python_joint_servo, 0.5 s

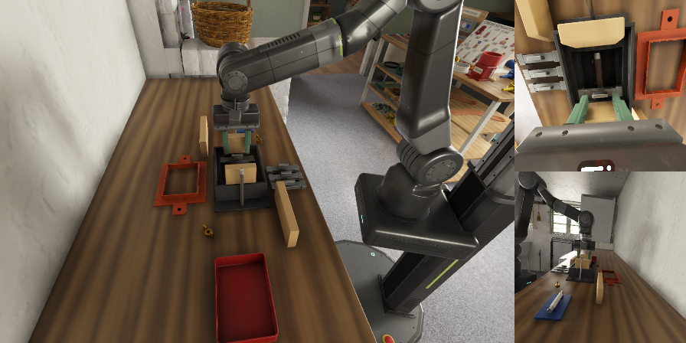R joints -15 33 77 0 70 87, 573 67 83, 0 0 -100, 95 30 0, 44. Torso joints 462. Base. Camera 435 614 502, 11 -74 -67, -98 -17 3
arm.servo_j([-0.255, 0.571, 1.346, 0.002, 1.226, 1.515])
arm.gripper.move(0.044)
torso.move(0.462)
base.move(0.000, 0.000, 0.000)

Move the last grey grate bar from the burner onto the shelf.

arm.servo_j([-0.256, 0.592, 1.371, 0.002, 1.181, 1.507])
